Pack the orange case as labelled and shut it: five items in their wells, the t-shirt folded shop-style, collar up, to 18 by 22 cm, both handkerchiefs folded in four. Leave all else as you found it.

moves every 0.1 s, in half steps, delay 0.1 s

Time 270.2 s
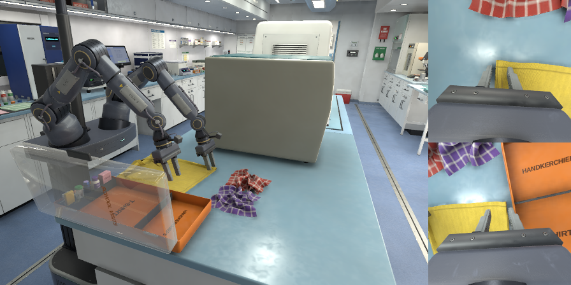C520 R463620489528595488450504414039e394505492 L499638550528595489452504412033e432522566

L500502500
L500502502498500500494
L500504502
L500504502500500500500
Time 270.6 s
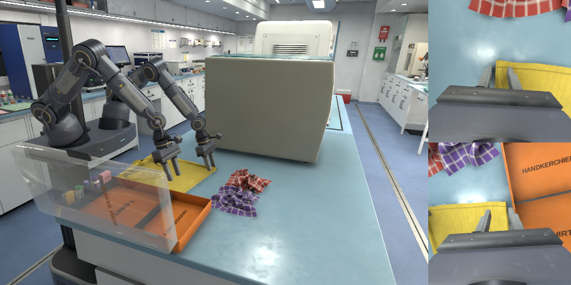C520 R463620489529595488450504414039e394505492 L500639550528595488452503412033e433522567

hold
hold
hold
L498502502502500500495
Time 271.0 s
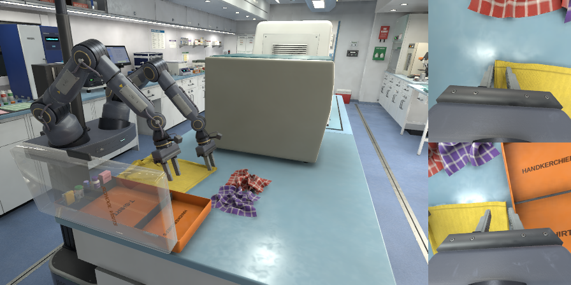C520 R463620489529595488450504414039e394505492 L500639550528595488452503412027e433523567

hold
L498504502
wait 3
L498502502
hold
hold
L498504502
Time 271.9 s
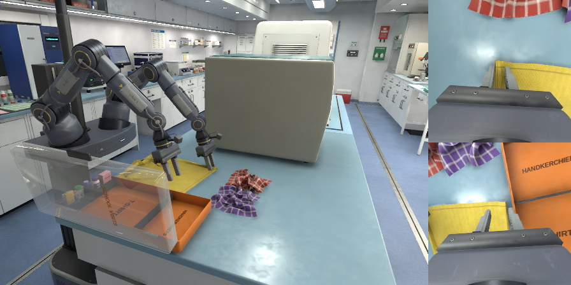C520 R463620489528595488450504414039e394505492 L500639550528595488452503412022e433523566

hold
hold
hold
L498502502
hold
hold
L498504502
hold
hold
hold
L498502502
hold
L498504502
hold
hold
hold
hold
L498502502
hold
hold
L498504502
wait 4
L498502502
hold
hold
L498504502
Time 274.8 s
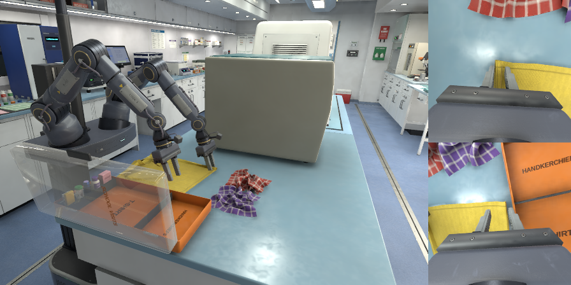C520 R463620489528595488450504414039e394505492 L500639550528595488452503412022e433523566

hold
hold
hold
hold
L498502502
hold
L498504502
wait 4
L498502502500500500493
hold
L498504502
hold
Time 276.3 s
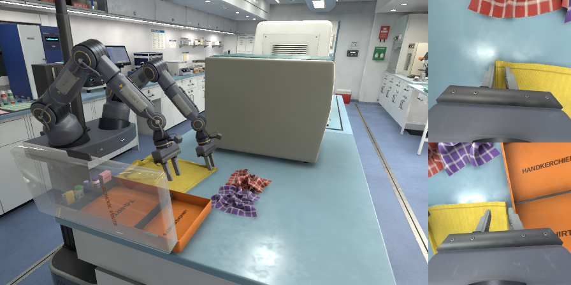C520 R463620489528595488450504414039e394505492 L500639550528595488452503412015e433523567

hold
hold
L498504502500500498495
hold
L498502504502500500497
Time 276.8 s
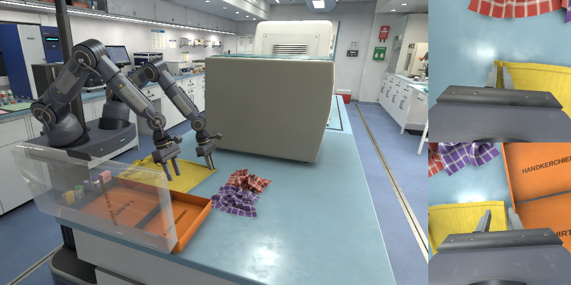C520 R463620489529595488450504414039e394505492 L500639550529595488452503412010e433523567

hold
L498504502500500500495
hold
hold
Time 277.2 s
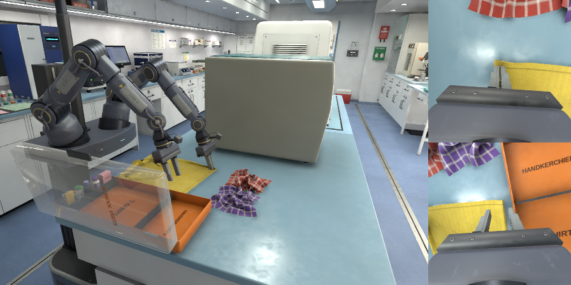C520 R463620489529595488450504414039e394505492 L500639550529595488452503412002e433523567

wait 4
L500502502
L502496504
L505490508
L513488515498496498500
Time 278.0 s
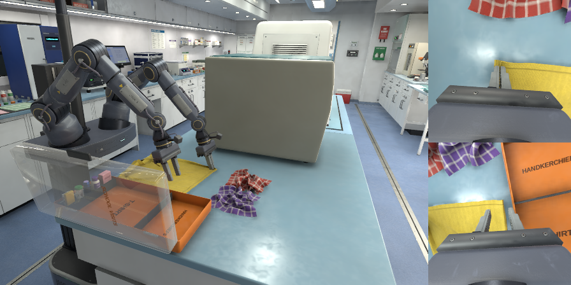C520 R463620489528595488450504414039e394505492 L500638550528595488452503412002e433522567

L521488521496494498500
L525492524496492498500
L525496524498494498500
L519496517498496498500
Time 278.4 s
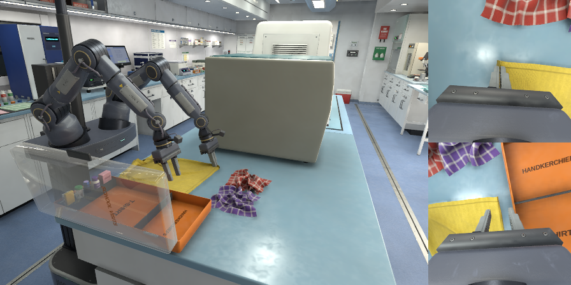C520 R463620489528595488450504414039e394505492 L506636555530594488456502410002e436522571

L511496511
L504498504500498498500
hold
hold
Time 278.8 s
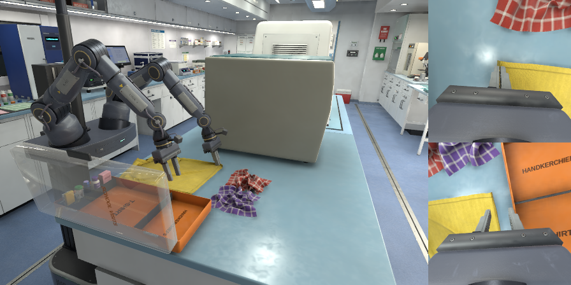C520 R463620489528595488450504414039e394505492 L507636557531594488458502409002e436523572

hold
R510508505498496498500
R523520510498492498497e522528497 L498498500
R535536512496490498500e534542500 L498498498
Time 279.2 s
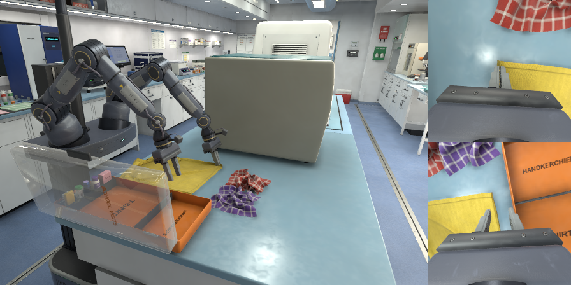C520 R465622490529595488453504412039e396508492 L507636557532594488458502409002e436523572

R539548511494488498500 L496498494
R533556510494488498500 L495498492
R526556506496490498500 L495498492
R514544501 L495500492
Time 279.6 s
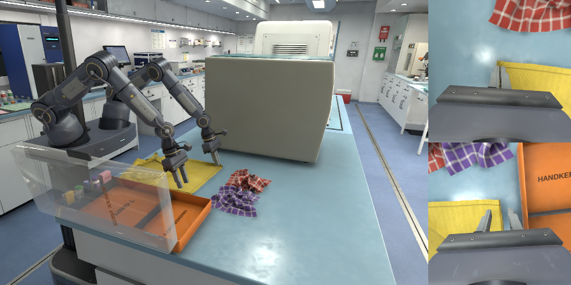C520 R473632492531594487459501409036e404518494 L507636555532594488458502409002e435523570

R506530498 L494500494
R500512500
R498502500500500500497
hold
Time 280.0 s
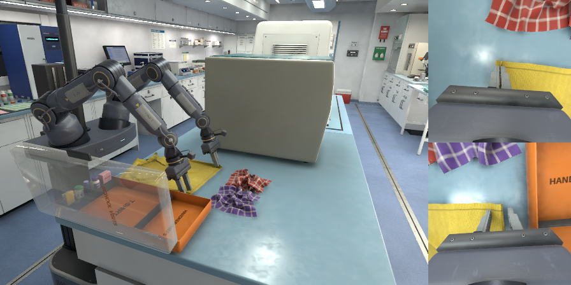C520 R474638491532594487461501408036e406522495 L506636554532594488458502409002e435523570

hold
R498498502
hold
hold
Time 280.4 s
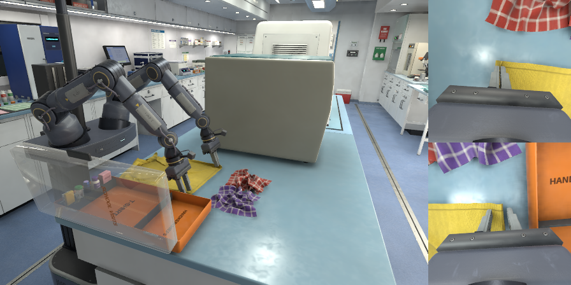C520 R474638491531594487461501408033e406522495 L506636554532594488458502409002e435523570

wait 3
R498500500
R500502500
R500504500
R500504500500500498495
R500504500
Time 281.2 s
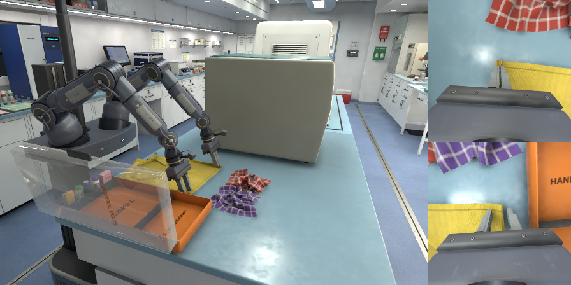C520 R475639491532594487461501408033e406522495 L506636554532594488458502409002e435523570

hold
R498504500
R496504500498500502495
hold
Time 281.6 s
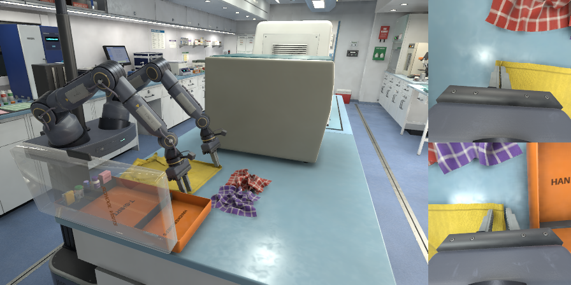C520 R475639491532594487461501408023e407522495 L506636554532594488458502409002e435523570

R496504500500500500492
R496506500500500500500
hold
R496504498
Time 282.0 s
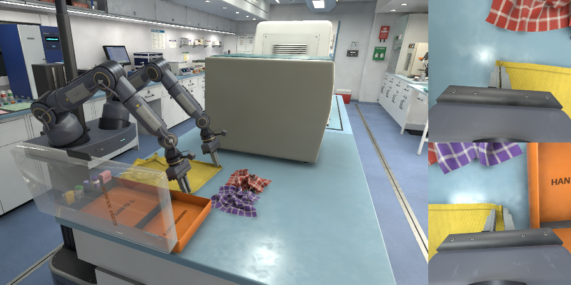C520 R475639491533594487461501408015e407522495 L506636554532594488458502409002e435523570

R496504498500500502495
hold
R496506500500500500497
hold
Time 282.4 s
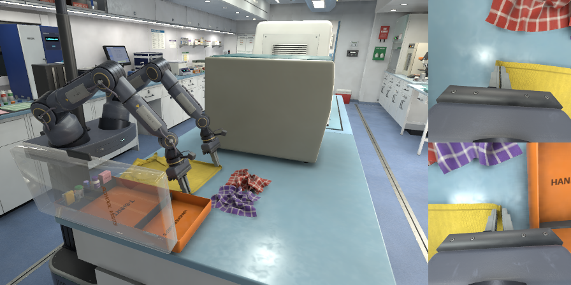C520 R475639491532594488461502408006e406522495 L506636554532594488458502409002e435523570

R496504500498500502495
hold
hold
R496506500500500500500
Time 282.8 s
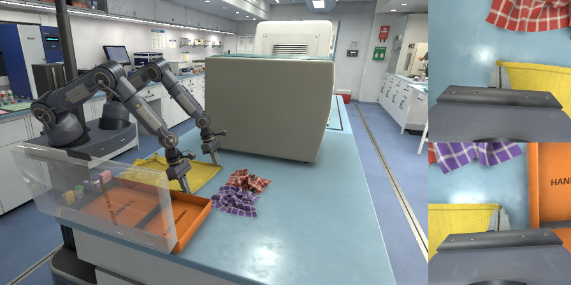C520 R475639491532594487461501408003e407522495 L506636554532594488458502409002e435523570

hold
hold
hold
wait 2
R500492500 L502490500
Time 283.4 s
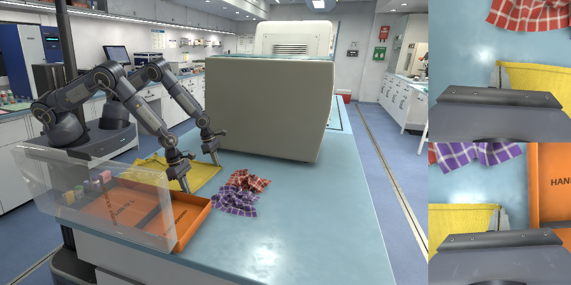C520 R475638491532594487461501408003e407522495 L506636554531594488458502409002e435523570

R506480500 L508484501
R528480502496500494500 L522488505494498494500
R548490501495500490500 L536496508491494489500
R560498504495498490500 L543502513491494489500
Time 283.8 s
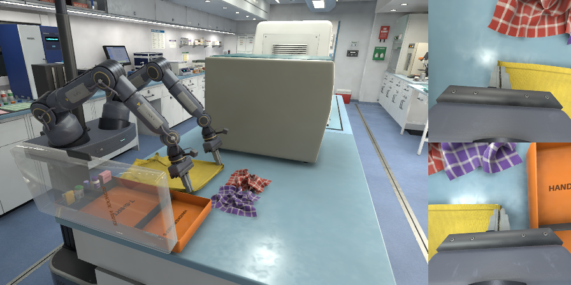C520 R483636491536592485461500408003e407523497 L512635555536592485460500408002e437523573

R558502502495498490500 L539504511495496492500
R542504501 L527504510497496492500
R524502502498500496500 L514504507
R510500501 L504502502
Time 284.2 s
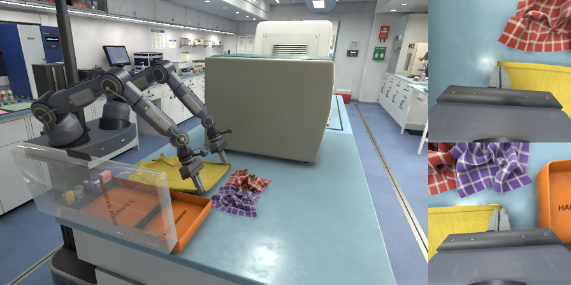C520 R491637492540590483462500408003e411529499 L518636557540590483462500408002e440526576

L500498500
hold
hold
hold
R502480506500498498500
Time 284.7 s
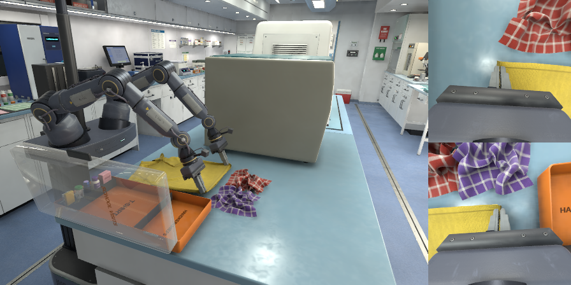C520 R491637492540590483462500408003e411529499 L518636557540590484462500408002e440526576

R505462512498498498500
R508458525496500502500
R512462535494500504500 L498498502498500500500
R515470543492500503500
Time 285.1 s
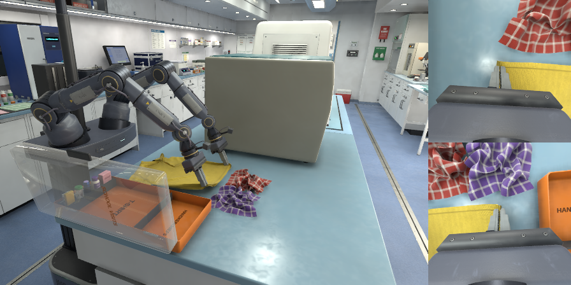C520 R493629496540590481462497407003e410525503 L518636557540590483462500408002e441526576

R517478545490500503500
R517490547490500503500
R515502547492500503500
R515514545492500501500
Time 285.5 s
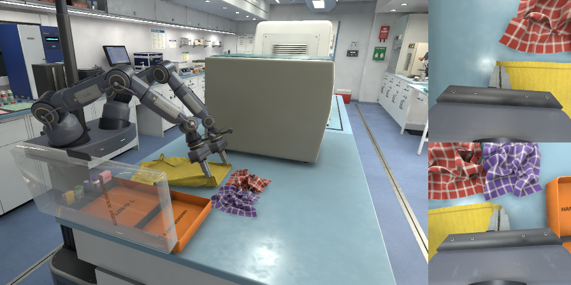C520 R498627507537589475462490408003e413528513 L518636557540590483462499408002e441526577

R515522541492498501500
R512528535492498503500
R508530525492500503500
R505528516
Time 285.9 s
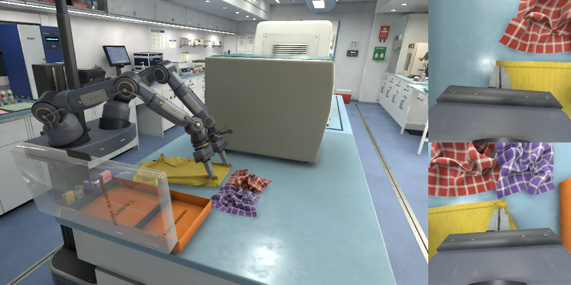C520 R501633514535589470463483409003e416536521 L518636557540590483462499408002e441526577

R501522508498500500510
R498512502
hold
hold
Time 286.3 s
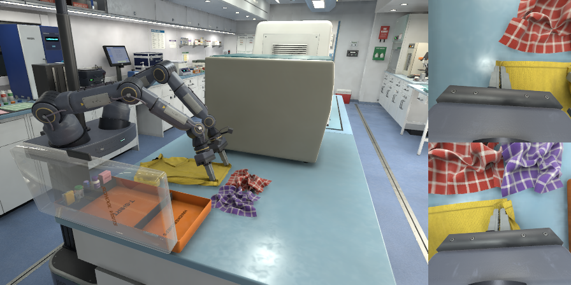C520 R501636515535588469463482409003e417539523 L518636557540590483462499408002e441526577

hold
R498498500500500500497
hold
hold
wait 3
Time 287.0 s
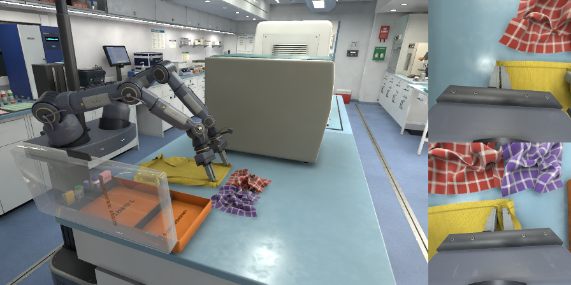C520 R501636515535588469463482409013e417540523 L518636557540590483462499408002e441526577

hold
R498498500500500500515
R498496502
R498496504500500500519
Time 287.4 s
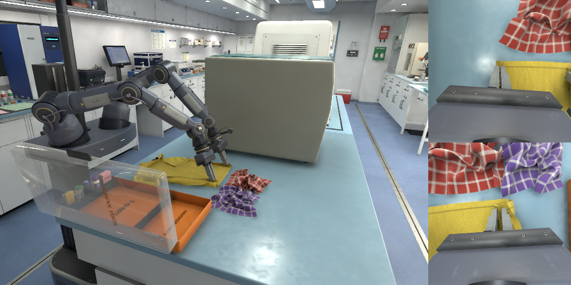C520 R501636515535588469463482409010e417540523 L518636557540590483462499408002e441526577

R500494504
R500490504
R496476506
R490462505
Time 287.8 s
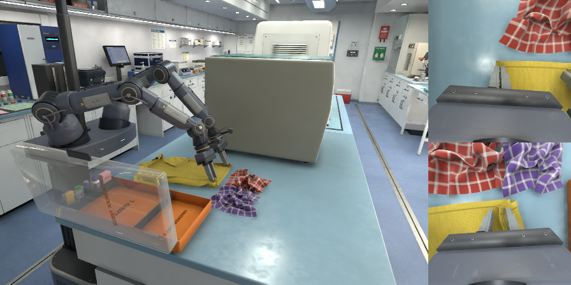C520 R501634516534589469463482409028e416538523 L518636557540590483462499408002e441526577

R482456503504500500500 L498498500
R474450498508498503503e486452471
R456444493510496507500e477438456
R439438488511496509500 L498496498
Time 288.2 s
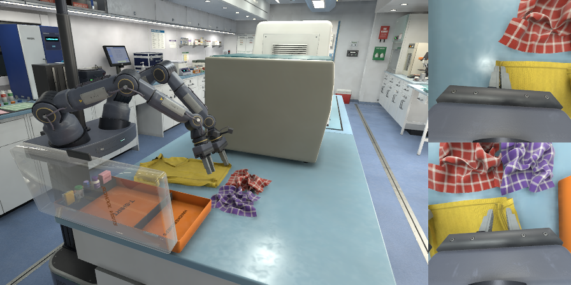C520 R496623516533591473465486408028e412526518 L518636557540590483462499408002e441526577

R423448485513492511500 L494484494
R411464478511488515500 L491472487
R406476472509486515500 L487464477504498498500
R406482472509488515500 L484464467508500497500
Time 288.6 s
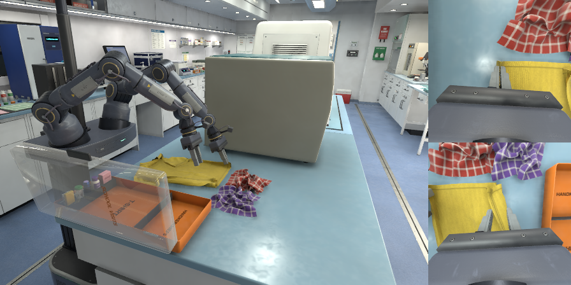C520 R478614512526595483473491404031e402510506 L517631554541590484462500407002e438523573

R402486474509488515500 L481468457508500497500
R401490477509488513503 L479476455508500497500
R401494483509488513500 L479490455508500497500
R400498491507488514504 L481502455508500495500
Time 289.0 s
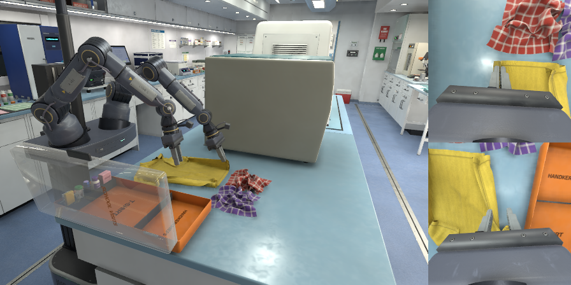C520 R459612507520598491482494402031e391501496 L513626545543590489462506408002e429523562

R400502495505486514500 L481512457508500495500
R398506501505484514500 L481522459508500497500e465544446
R399510505503484514500 L484528467508500497500
R401514508503484514500 L488532473508500497500
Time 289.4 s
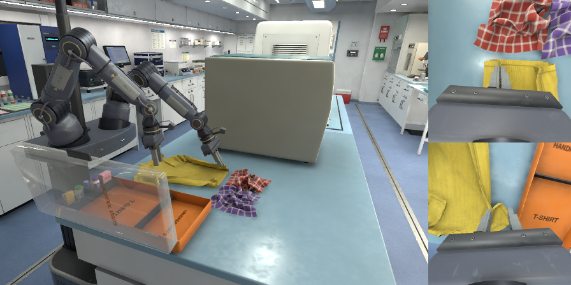C520 R438613507510599497493497400035e382495490 L510630536545589494462513408002e421531551

R415514508503486512500 L493528486
R427514511503488510500 L494522494502500498510
R445512510501492508500e493502488 L498510500
R461508507502494506500e499504490 L498502500500500500522
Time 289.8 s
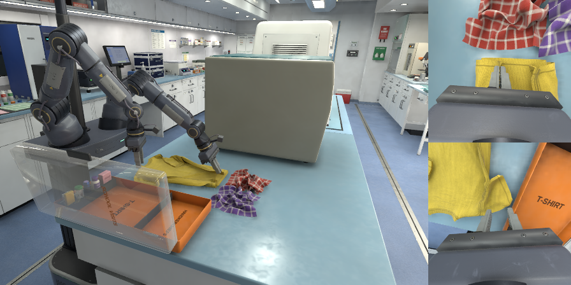C520 R420616509502600500503499400035e378494488 L508636533547588498463517409002e420536548

R480504505e500502496 L498498500
R492500503e502502498 L498496500500500500510
L496494498
L496490498
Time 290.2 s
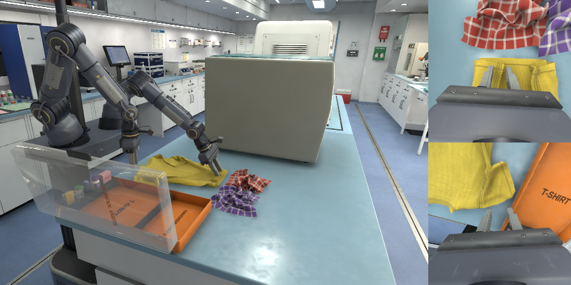C520 R417617509501600500505500400035e378494488 L508636533547588498463517409028e419536547

L494478500
L490464501
L488456507498500502500
L485454517498502506500
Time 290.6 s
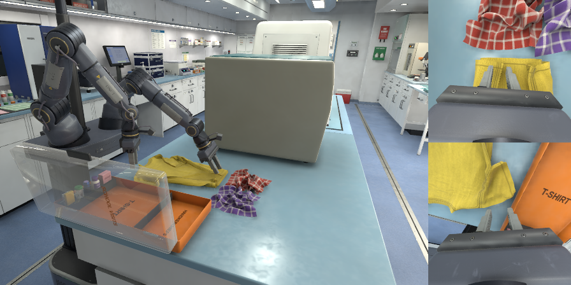C520 R417617509501600500505500400035e378494488 L506629533546589497463517409028e417530548

L476446527497502512500
L464440536497504514503
L447452547499508518500
L434472554503512520505
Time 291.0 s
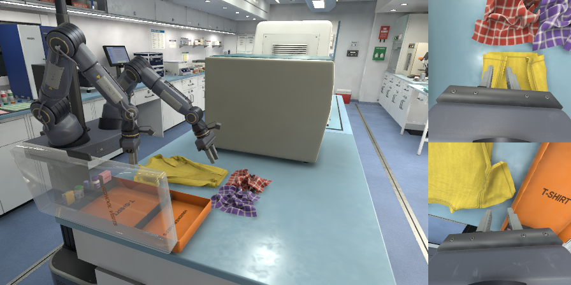C520 R417617509500600500505500400035e378494488 L501619538539592494459512410028e417515556

L430486556505512520500e494450538
L426490555505512520503e490454535
L424492555505512518500e490458535
L424494553505510516500e488460533
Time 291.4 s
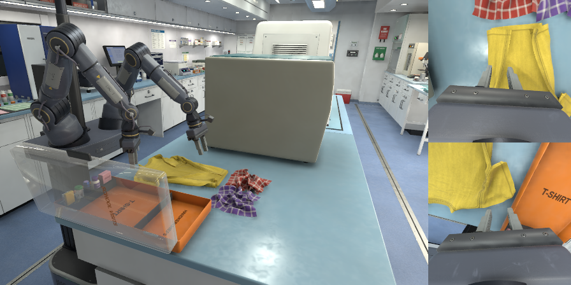C520 R417617509500600500505500400035e378494488 L483615552523597494448507415033e414503565

L424496551503510514500e488464531
L429496547503510514500e488468531
L456498529
hold
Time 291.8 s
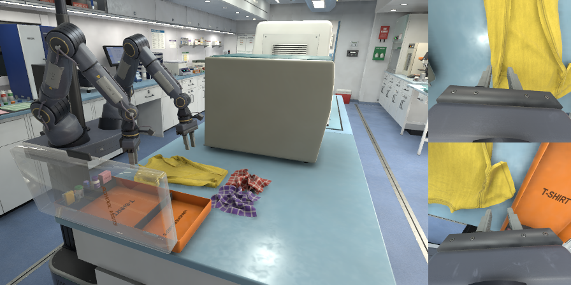C520 R417617509500600500505500400035e378494488 L470615560514599495442504418033e412497571

hold
hold
hold
hold
